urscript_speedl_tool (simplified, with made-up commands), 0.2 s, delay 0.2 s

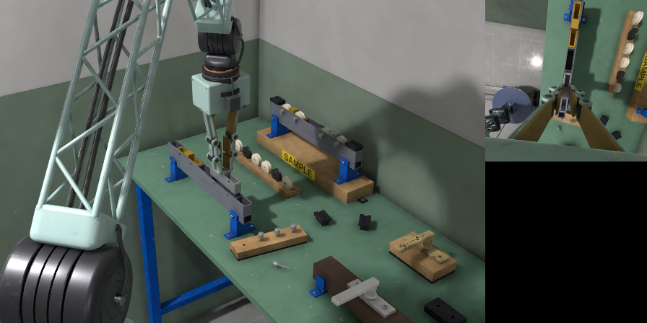R -52 821 1408, 0 100 0, 83 0 55, 19. Base. Camera 991, 0 50 86, 100 0 0

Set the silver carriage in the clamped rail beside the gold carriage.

speedl(in_tool([0.000, 0.000, 0.069, 0.00, 0.00, 0.00]), a=5)
rq_move(237)
set_base([0.000, 0.000, 0.00])
